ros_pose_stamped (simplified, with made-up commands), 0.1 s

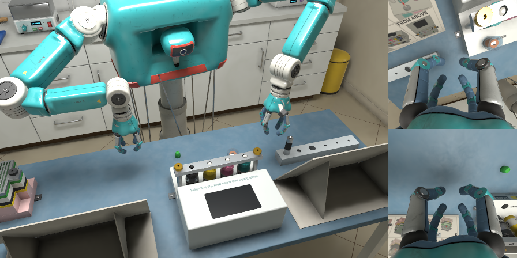R 277 -247 130, 0 0 -100, 80 59 0, 38, tips 0 -26 123, 26 0 123, 0 26 123, -26 0 123. L 435 207 172, 11 -12 -99, 29 -95 14, 39, tips 0 26 123, 27 0 123, 0 -27 123, -27 0 123. Base. Camera 1054 -320 838, -71 28 -65, 39 92 -2
right_pose: {position: {x: 0.2772, y: -0.2466, z: 0.1302}, orientation: {x: 0.451, y: 0.893, z: -0.002, w: 0.000}}
right_gripper: {position: 0.0383}
right_thumb: {thumb_x: 0.0000, thumb_y: -0.0261, thumb_z: 0.1232}
right_index: {index_x: 0.0259, index_y: 0.0000, index_z: 0.1229}
right_middle: {middle_x: 0.0000, middle_y: 0.0257, middle_z: 0.1231}
right_ring: {ring_x: -0.0261, ring_y: 0.0000, ring_z: 0.1230}
left_pose: {position: {x: 0.4350, y: 0.2069, z: 0.1715}, orientation: {x: 0.985, y: 0.151, z: 0.046, w: 0.065}}
left_gripper: {position: 0.0395}
left_thumb: {thumb_x: 0.0000, thumb_y: 0.0264, thumb_z: 0.1231}
left_index: {index_x: 0.0267, index_y: 0.0000, index_z: 0.1232}
left_middle: {middle_x: 0.0000, middle_y: -0.0265, middle_z: 0.1231}
left_ring: {ring_x: -0.0268, ring_y: 0.0000, ring_z: 0.1232}
base: {forward: 0.0000, left: 0.0000, turn_left: 0.000}

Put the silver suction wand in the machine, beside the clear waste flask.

right_pose: {position: {x: 0.2772, y: -0.2471, z: 0.1302}, orientation: {x: 0.451, y: 0.893, z: -0.002, w: 0.000}}
right_gripper: {position: 0.0389}
right_thumb: {thumb_x: 0.0000, thumb_y: -0.0261, thumb_z: 0.1227}
right_index: {index_x: 0.0263, index_y: 0.0000, index_z: 0.1230}
right_middle: {middle_x: 0.0000, middle_y: 0.0260, middle_z: 0.1232}
right_ring: {ring_x: -0.0264, ring_y: 0.0000, ring_z: 0.1231}
left_pose: {position: {x: 0.4405, y: 0.2404, z: 0.1671}, orientation: {x: 0.974, y: 0.224, z: 0.029, w: 0.034}}
left_gripper: {position: 0.0399}
left_thumb: {thumb_x: 0.0000, thumb_y: 0.0265, thumb_z: 0.1231}
left_index: {index_x: 0.0271, index_y: 0.0000, index_z: 0.1233}
left_middle: {middle_x: 0.0000, middle_y: -0.0269, middle_z: 0.1232}
left_ring: {ring_x: -0.0265, ring_y: 0.0000, ring_z: 0.1231}
base: {forward: -0.0001, left: 0.0000, turn_left: 0.000}
